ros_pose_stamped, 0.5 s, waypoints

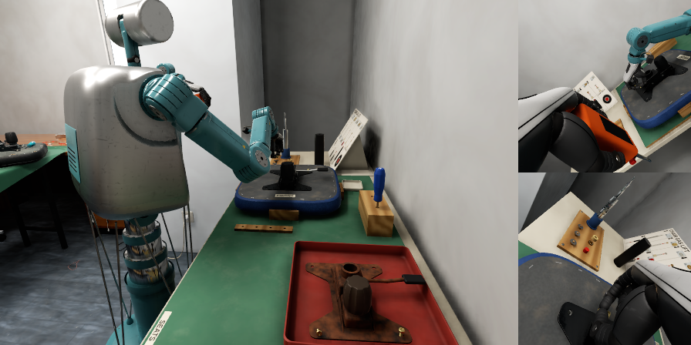R 575 -77 137, 5 -5 -100, 93 36 3, 0, tips 18 37 106, 19 51 108, 7 44 64. L 416 252 347, 15 -15 -98, -69 69 -21, 36, tips 16 -22 124, 21 -73 126, 5 -74 125. Base. Camera -257 -992 492, 59 74 -32, 77 -64 -5
right_pose: {position: {x: 0.5749, y: -0.0769, z: 0.1371}, orientation: {x: 0.565, y: 0.824, z: -0.005, w: 0.034}}
right_gripper: {position: 0.0000}
right_thumb: {thumb_x: 0.0181, thumb_y: 0.0368, thumb_z: 0.1064}
right_index: {index_x: 0.0193, index_y: 0.0512, index_z: 0.1078}
right_middle: {middle_x: 0.0066, middle_y: 0.0445, middle_z: 0.0643}
left_pose: {position: {x: 0.4157, y: 0.2525, z: 0.3469}, orientation: {x: -0.383, y: 0.918, z: -0.097, w: 0.041}}
left_gripper: {position: 0.0361}
left_thumb: {thumb_x: 0.0158, thumb_y: -0.0220, thumb_z: 0.1242}
left_index: {index_x: 0.0214, index_y: -0.0725, index_z: 0.1260}
left_middle: {middle_x: 0.0047, middle_y: -0.0737, middle_z: 0.1253}
base: {forward: 0.0000, left: 0.0000, turn_left: 0.000}

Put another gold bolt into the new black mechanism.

right_pose: {position: {x: 0.5864, y: -0.0769, z: 0.0973}, orientation: {x: 0.536, y: 0.841, z: -0.038, w: 0.057}}
right_thumb: {thumb_x: 0.0178, thumb_y: 0.0392, thumb_z: 0.1055}
right_index: {index_x: 0.0201, index_y: 0.0473, index_z: 0.1050}
left_pose: {position: {x: 0.4153, y: 0.2525, z: 0.3480}, orientation: {x: -0.382, y: 0.918, z: -0.097, w: 0.041}}
left_gripper: {position: 0.0211}
left_thumb: {thumb_x: 0.0194, thumb_y: -0.0520, thumb_z: 0.1142}
left_index: {index_x: 0.0203, index_y: -0.0503, index_z: 0.1194}
left_middle: {middle_x: 0.0048, middle_y: -0.0666, middle_z: 0.1226}
